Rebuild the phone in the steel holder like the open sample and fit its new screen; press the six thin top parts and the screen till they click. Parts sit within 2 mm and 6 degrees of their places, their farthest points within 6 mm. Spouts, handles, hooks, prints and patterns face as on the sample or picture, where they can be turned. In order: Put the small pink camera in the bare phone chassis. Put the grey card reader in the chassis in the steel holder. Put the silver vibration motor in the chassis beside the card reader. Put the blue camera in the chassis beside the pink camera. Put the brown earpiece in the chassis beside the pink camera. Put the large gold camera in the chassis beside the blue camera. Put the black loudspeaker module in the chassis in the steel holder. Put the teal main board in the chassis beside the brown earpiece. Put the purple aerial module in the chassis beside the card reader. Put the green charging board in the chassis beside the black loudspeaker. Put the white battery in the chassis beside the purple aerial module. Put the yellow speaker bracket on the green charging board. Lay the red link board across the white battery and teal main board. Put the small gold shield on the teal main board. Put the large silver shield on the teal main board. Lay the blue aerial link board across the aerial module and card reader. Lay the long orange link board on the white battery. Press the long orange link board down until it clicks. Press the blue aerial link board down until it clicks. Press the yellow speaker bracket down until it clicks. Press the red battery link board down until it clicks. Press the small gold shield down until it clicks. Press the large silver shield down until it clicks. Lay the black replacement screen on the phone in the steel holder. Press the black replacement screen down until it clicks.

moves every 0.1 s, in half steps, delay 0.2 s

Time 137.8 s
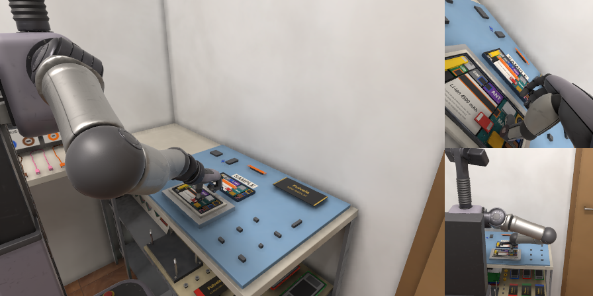C524 R490612418507598516570484570025t514513592i513565591m506536562r492534555e465540327

R499500508491404486500
R498500520491422492500
R503500547492446496500
R508500587492470499500
R511500629491486502500
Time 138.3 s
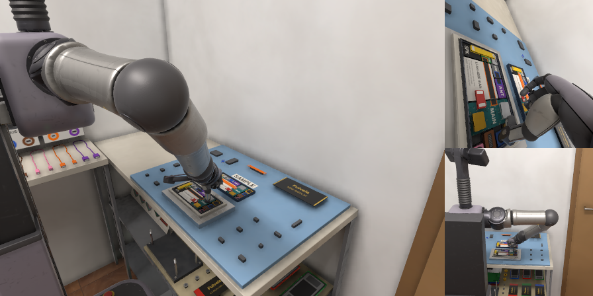C524 R491612419507599515516484597026t513513590i513566591m506536562r492534555e479522336

R513500663491494505500
R514500683491498505500
R515498690491500505500
R515500690490500503500
R517502689490500503500
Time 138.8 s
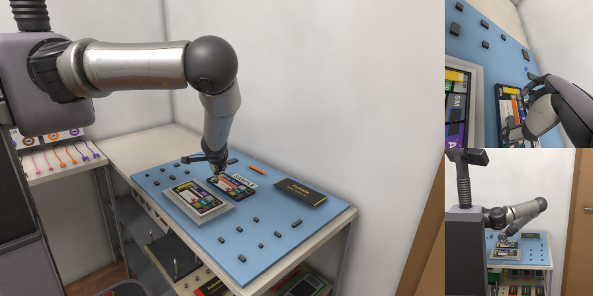C524 R495613447504600509507491599026t513513590i513566591m506536562r492534555e495516366

R513512679490500503500
R511522657493500504500
R507532621494500502500
R503532576
R499526540
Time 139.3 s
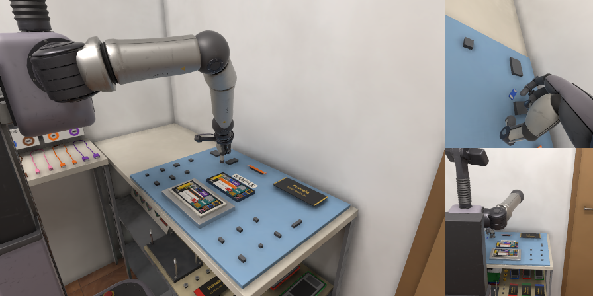C524 R499616483500600501507499600026t513513590i513566591m506536562r492534555e493515409

R500516516
hold
hold
hold
hold
